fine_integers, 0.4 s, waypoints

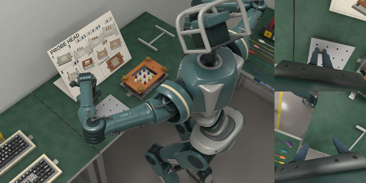R 316 -327 130, 0 0 -100, 79 61 0, 80. L 410 347 71, 0 0 -100, 0 -100 0, 14. Base. Camera -385 871 1357, 43 -45 -78, -74 -68 -1
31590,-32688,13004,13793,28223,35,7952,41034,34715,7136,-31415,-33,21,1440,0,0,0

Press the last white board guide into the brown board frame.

31591,-32696,13000,13791,28223,38,7952,39600,18806,10547,-31398,-7,74,40,-15,11,1
